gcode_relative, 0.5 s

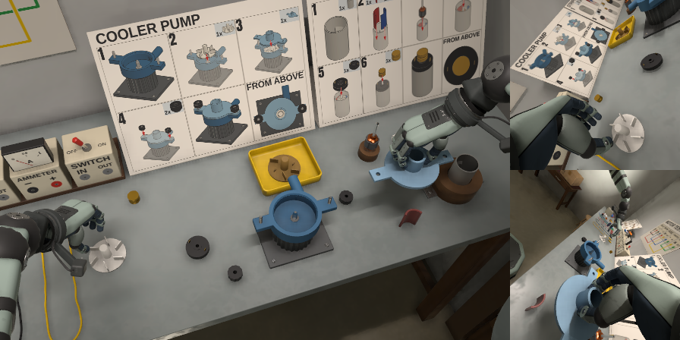R 521 -161 163, -1 -1 -100, 10 100 -1, 26, tips 13 18 104, 18 57 105, 3 58 106, -10 51 102. L 524 421 77, 0 -1 -100, -88 47 -1, 31, tips 13 -17 104, 18 -61 106, 3 -61 105, -10 -61 102. Base. Camera 83 206 863, 55 -10 -83, -19 -98 0

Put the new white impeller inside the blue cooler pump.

T1 G91 G1 X0.1 Y-0.4 Z-0.1 A0.0 B0.0 C0.0 S11.6
T2 G91 G1 X-0.7 Y0.0 Z-7.9 A0.0 B0.0 C0.0 S31.5
